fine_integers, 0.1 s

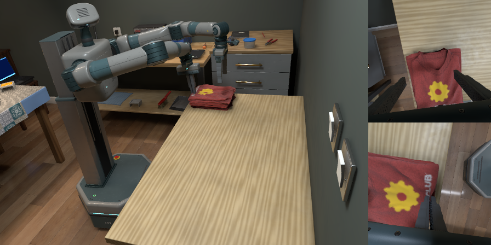R 591 96 864, 12 -2 -99, -98 14 -13, 4. L 764 93 956, 0 0 -100, -15 -99 0, 126. Base. Camera 866 -1427 1572, -20 84 -51, 98 17 -10
59105,9580,86351,-20001,23125,-1481,385,76445,9271,95579,31299,-2284,36,12615,0,0,0

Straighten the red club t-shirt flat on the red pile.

58783,9643,86348,-20013,23129,-1464,473,76449,9264,95579,31296,-2283,38,12615,-5,4,1
